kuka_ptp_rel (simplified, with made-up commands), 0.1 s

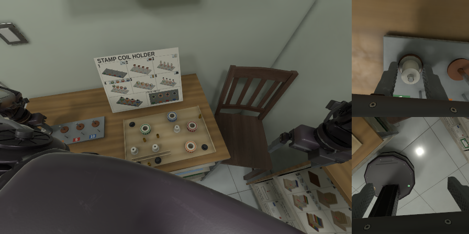R joints -35 129 36 131 -65 19 158, 372 -241 293, 0 0 -100, 0 -100 0, 110. L joints 36 79 -98 33 -37 41 -79, 183 781 39, 0 -1 -100, 58 -82 0, 37. Torso joints 849. Base. Head 22 58. Camera 118 29 725, 49 20 -85, 38 -93 0

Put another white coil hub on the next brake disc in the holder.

R: PTP_REL {A1 0.07, A2 -0.07, A3 -0.02, A4 0.05, A5 -0.04, A6 0.00, A7 -0.02}
L: PTP_REL {A1 2.45, A2 2.48, A3 0.05, A4 2.90, A5 -2.48, A6 -1.59, A7 -1.67}
